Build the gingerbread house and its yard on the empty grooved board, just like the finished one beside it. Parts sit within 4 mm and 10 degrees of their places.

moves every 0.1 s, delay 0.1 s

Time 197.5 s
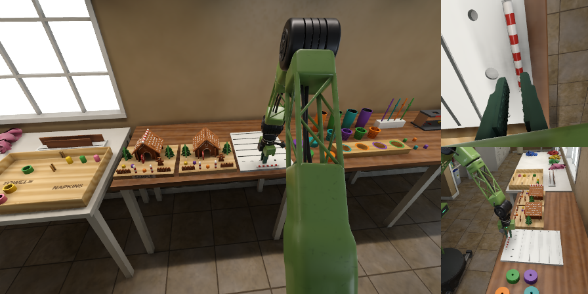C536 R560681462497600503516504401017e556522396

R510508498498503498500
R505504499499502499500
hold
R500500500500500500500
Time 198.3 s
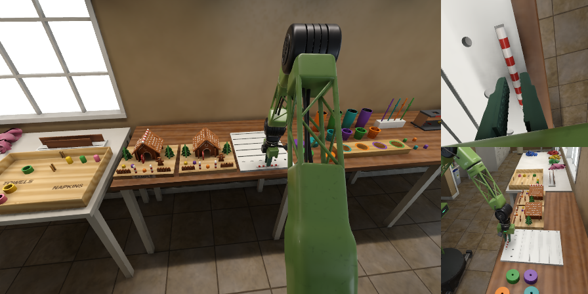C536 R565684461500600500510500401017e558525398

R502510500
R502512500
R501510500
R500506500
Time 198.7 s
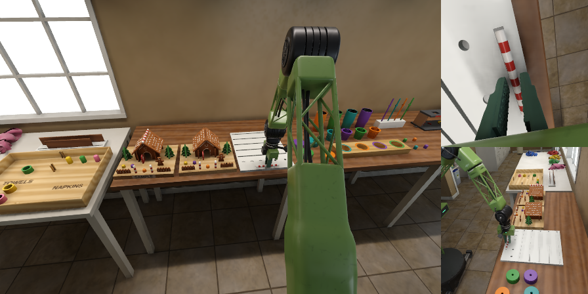C536 R566688461500600500510500401017e559527399

hold
hold
R500502500500500500491
R500502500500500500491
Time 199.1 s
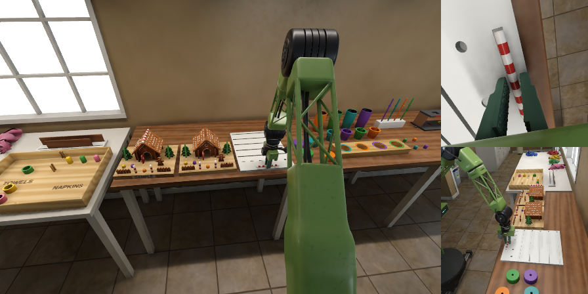C536 R566689461500600500510500401017e559528400

R500502500500500500490
hold
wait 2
R498494500500499500500
R494487502500498500500
